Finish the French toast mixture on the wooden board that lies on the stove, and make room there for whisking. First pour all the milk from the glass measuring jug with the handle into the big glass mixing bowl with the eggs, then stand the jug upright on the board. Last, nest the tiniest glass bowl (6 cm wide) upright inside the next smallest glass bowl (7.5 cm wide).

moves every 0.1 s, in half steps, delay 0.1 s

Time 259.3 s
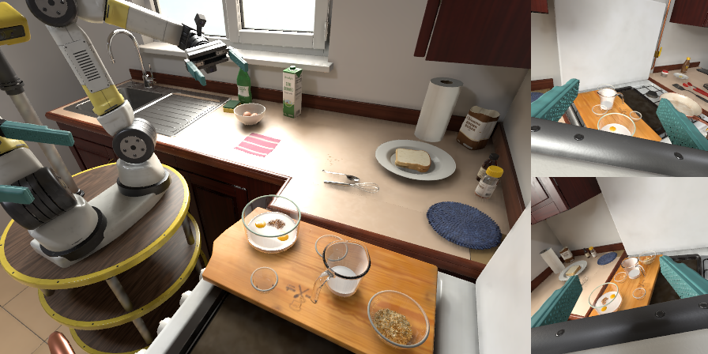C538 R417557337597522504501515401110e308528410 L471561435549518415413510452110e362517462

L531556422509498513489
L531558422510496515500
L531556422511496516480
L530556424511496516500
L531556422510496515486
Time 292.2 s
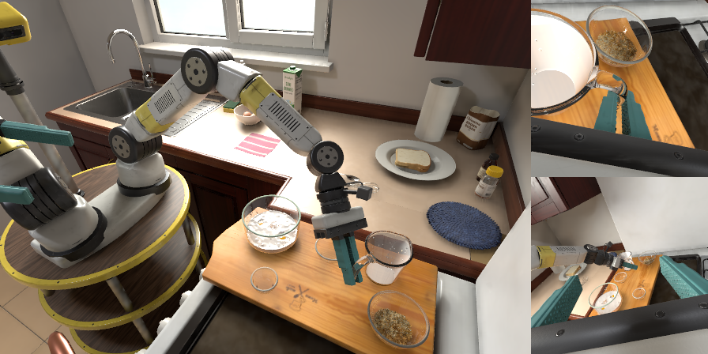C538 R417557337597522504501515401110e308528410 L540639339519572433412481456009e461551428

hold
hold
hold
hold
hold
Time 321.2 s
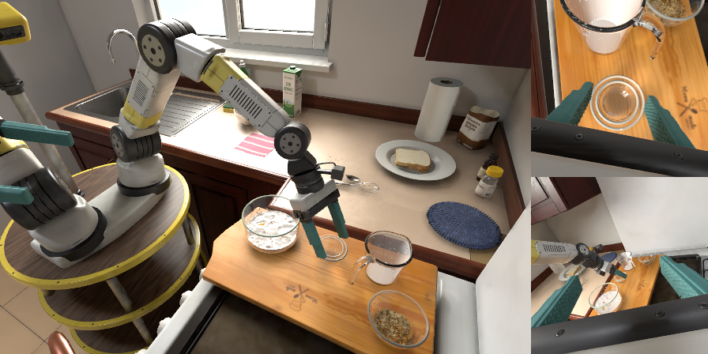C538 R417557337597522504501515401110e308528410 L533638362534586463426500433074e442536423

L495466503500500500503
L490442510e478480518
L482424520502500499512e469470526
L478414528
L471412532500500500512
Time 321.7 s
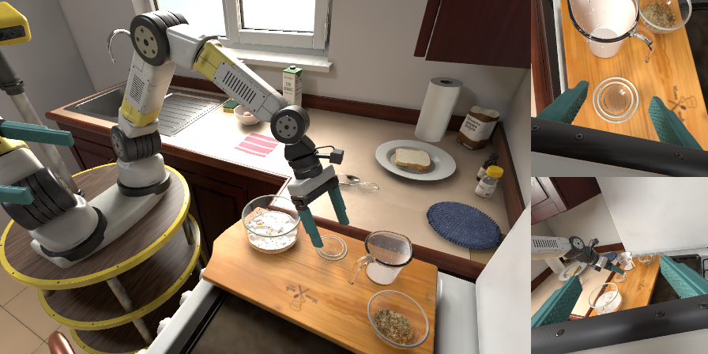C538 R417557337597522504501515401110e308528410 L531627364534586463426500433088e437531427

L468412534
L467414537500500500505
L467418537
L466424536
L472440529
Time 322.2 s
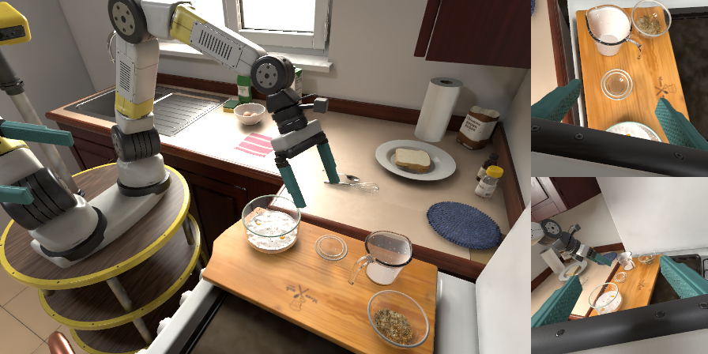C538 R417557337597522504501515401110e308528410 L523603374534586463426500433105e423522438

L480460521
L491480511
hold
hold
L498498501
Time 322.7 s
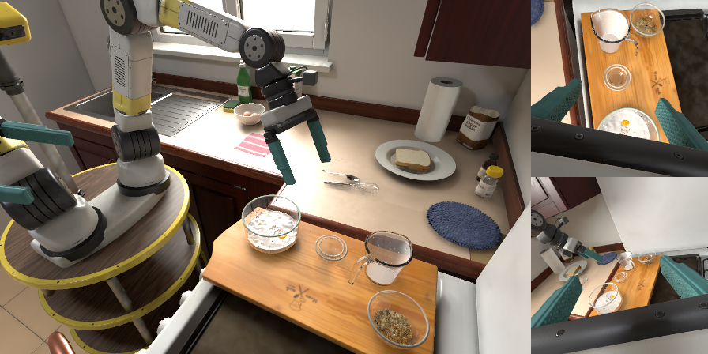C538 R417557337597522504501515401110e308528410 L518594378534586463426500432105e418519443

hold
hold
hold
hold
hold
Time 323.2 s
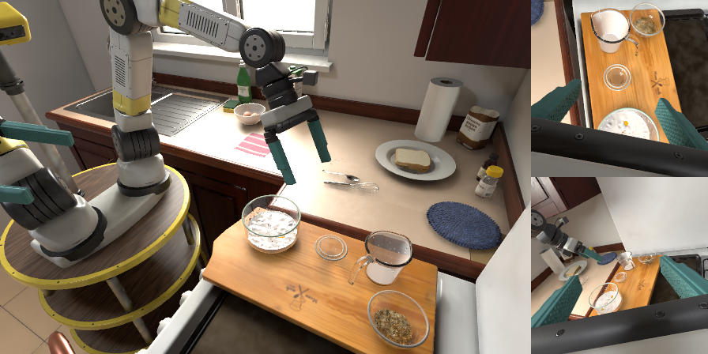C538 R417557337597522504501515401110e308528410 L518594378534586463426500432105e418519443

hold
hold
hold
hold
hold
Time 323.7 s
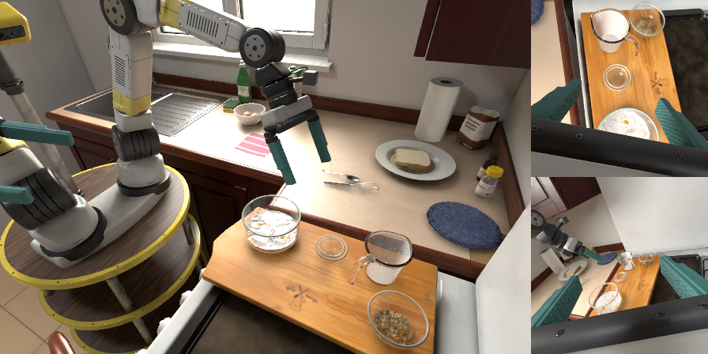C538 R417557337597522504501515401110e308528410 L518594378534586463426500432105e418519443

hold
hold
hold
hold
hold
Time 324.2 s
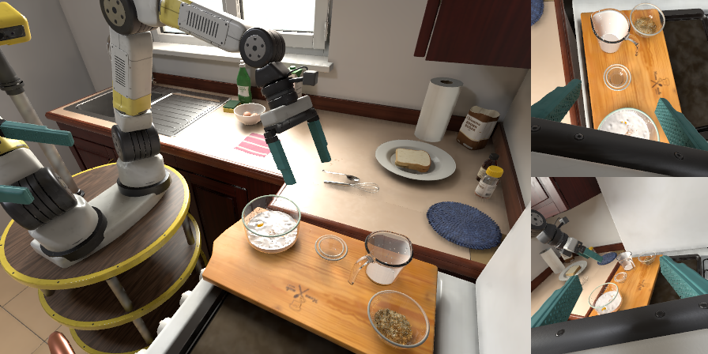C538 R417557337597522504501515401110e308528410 L518594378534586463426500432105e418519443

hold
hold
hold
hold
hold
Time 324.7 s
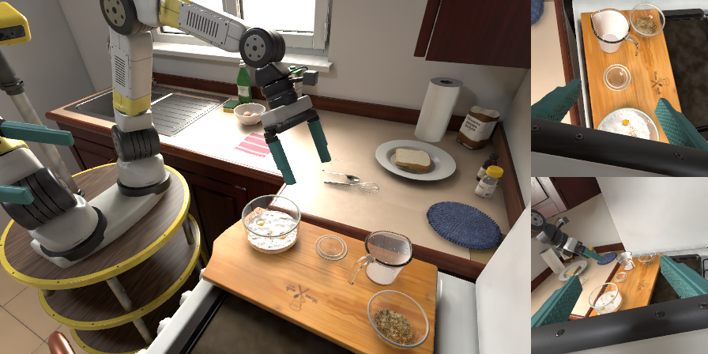C538 R417557337597522504501515401110e308528410 L518594378534586463426500432105e418519443

hold
hold
hold
hold
hold
